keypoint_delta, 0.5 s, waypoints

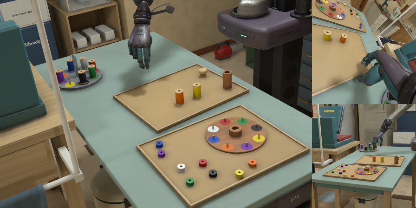R -94 616 1352, 0 100 0, -20 0 -98, 36, tips 15 21 124, 24 72 125, 7 72 125, -10 40 66, -21 39 60. Base. Camera 1501, -5 51 86, 100 10 0

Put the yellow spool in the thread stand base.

R666517388467501491534501508t500499500i500501500m500500500r500500499l500500500 B500500500
